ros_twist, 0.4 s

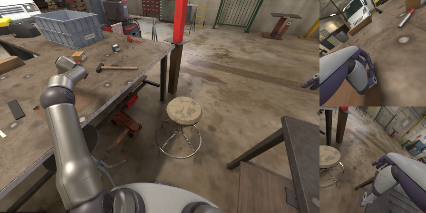R 353 -402 279, 0 0 -100, 93 -37 0, 106, tips 16 -12 136, 28 115 137, 5 116 138, -18 116 134. L 577 710 4, 6 9 -99, -12 -99 -10, 0, tips 17 -42 113, 23 -55 115, 6 -32 82, -11 -28 72. Camera 48 11 503, 67 10 -74, 15 -99 0

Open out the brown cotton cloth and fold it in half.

right_twist: {linear: {x: 0.000, y: 0.000, z: 0.000}, angular: {x: 0.00, y: 0.00, z: 0.00}}
right_gripper: {position: 0.106}
right_thumb: {thumb_x: 0.000, thumb_y: 0.000, thumb_z: 0.000}
right_index: {index_x: 0.000, index_y: 0.000, index_z: 0.000}
right_middle: {middle_x: 0.000, middle_y: 0.000, middle_z: 0.000}
right_ring: {ring_x: 0.000, ring_y: 0.000, ring_z: 0.000}
left_twist: {linear: {x: 0.003, y: 0.002, z: -0.004}, angular: {x: 0.00, y: 0.00, z: 0.00}}
left_gripper: {position: 0.000}
left_thumb: {thumb_x: 0.000, thumb_y: 0.007, thumb_z: 0.005}
left_index: {index_x: 0.000, index_y: -0.011, index_z: 0.003}
left_middle: {middle_x: 0.000, middle_y: -0.002, middle_z: 0.010}
left_ring: {ring_x: 0.000, ring_y: 0.000, ring_z: 0.009}
